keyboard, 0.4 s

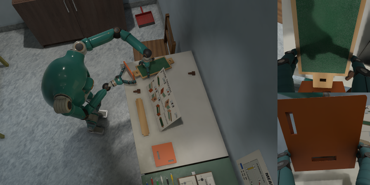R -169 1730 998, 87 -7 49, 49 0 -87, 126, tips 0 -88 137, 12 87 139, -12 86 139. L -50 1768 1057, -13 99 -5, 44 1 -90, 126, tips 0 78 144, 12 -74 146, -12 -74 146. Base. Camera 1827, -5 90 43, 100 6 0

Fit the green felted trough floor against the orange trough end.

R> d1 f1 w1 L> x6 thumb 0 -1 0 index 0 -2 0
